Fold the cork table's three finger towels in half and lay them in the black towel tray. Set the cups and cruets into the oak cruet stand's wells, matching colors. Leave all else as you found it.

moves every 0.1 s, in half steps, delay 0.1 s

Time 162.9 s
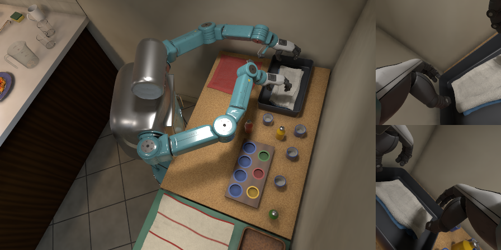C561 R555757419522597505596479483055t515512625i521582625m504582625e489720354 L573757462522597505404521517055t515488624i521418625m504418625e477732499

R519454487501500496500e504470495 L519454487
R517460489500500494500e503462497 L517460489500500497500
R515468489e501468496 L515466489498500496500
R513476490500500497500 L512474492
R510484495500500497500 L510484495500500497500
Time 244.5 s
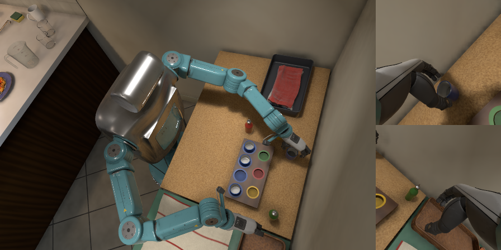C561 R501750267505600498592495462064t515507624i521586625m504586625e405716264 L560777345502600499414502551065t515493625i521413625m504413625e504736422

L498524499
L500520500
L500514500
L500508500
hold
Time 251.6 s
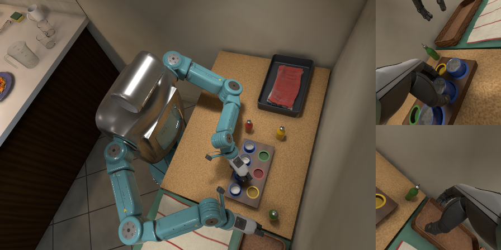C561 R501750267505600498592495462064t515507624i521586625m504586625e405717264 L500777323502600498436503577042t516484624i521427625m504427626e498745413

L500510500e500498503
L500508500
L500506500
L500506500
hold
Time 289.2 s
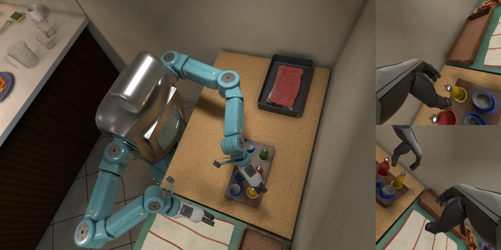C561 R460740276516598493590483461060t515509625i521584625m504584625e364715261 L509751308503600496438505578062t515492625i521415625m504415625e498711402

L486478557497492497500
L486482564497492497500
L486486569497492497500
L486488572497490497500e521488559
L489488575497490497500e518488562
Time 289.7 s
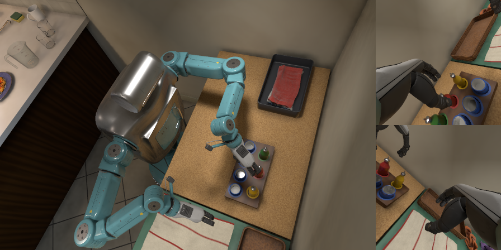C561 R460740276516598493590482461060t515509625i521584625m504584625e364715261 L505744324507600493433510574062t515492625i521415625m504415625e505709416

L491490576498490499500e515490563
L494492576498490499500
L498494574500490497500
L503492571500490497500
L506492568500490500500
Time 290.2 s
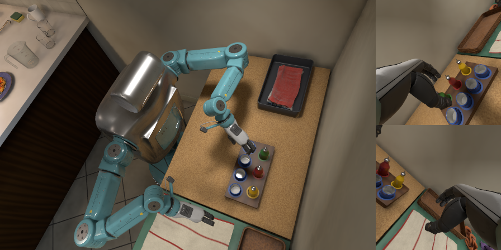C561 R460740276516598493590483461060t515509625i521584625m504584625e364715261 L503742344510599491427514567062t515492625i521415625m504415625e509707433

L509494567500490500500
L510496569500490497500
L510494569500492497500e495494564
L513494568500490500500e491492563
L514494567500490500500
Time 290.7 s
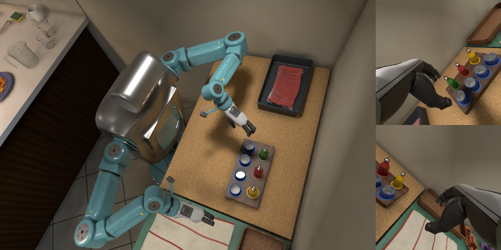C561 R460740276516598493590483461060t515509625i521584625m504584625e364715261 L506740363513599490421516560062t515492625i521415625m504415625e509707450

L515496563500490500500
L515498557500492500500
L516500550501492498500
L514500543501494498500
L511498533500494500500
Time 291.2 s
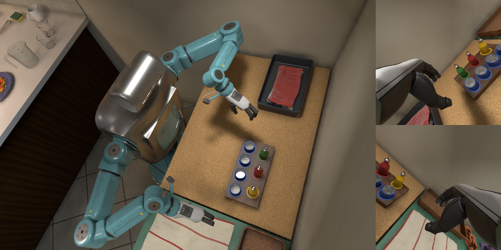C561 R460740276516598493590483461060t515509625i521584625m504584625e364714261 L510739380515599491417517552062t515492625i521415625m504415625e506707466

L511498525
L507500516500498500500
L502500510
L500500503
hold
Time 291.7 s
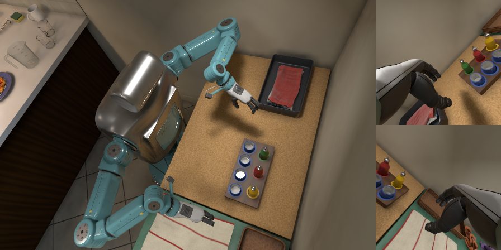C561 R460740276516598493590483461060t515509625i521584625m504584625e364714261 L512739386515598491415517550062t515492625i521415625m504415625e503708473

hold
hold
hold
hold
hold
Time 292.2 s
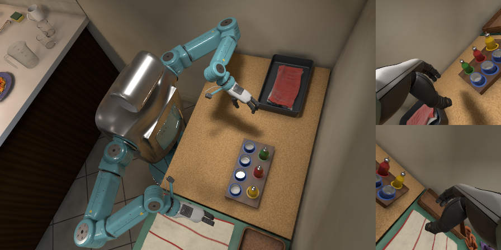C561 R460740276516598493590483461060t515509625i521584625m504584625e364714261 L512739386515598491415517550062t515492625i521415625m504415625e503708473

hold
hold
hold
hold
hold
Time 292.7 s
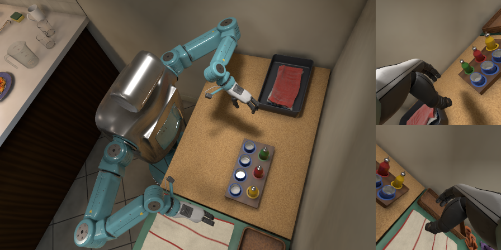C561 R460740276516598493590483461060t515509625i521584625m504584625e364714261 L512739386515598491415517550062t515492625i521415625m504415625e503708473

done
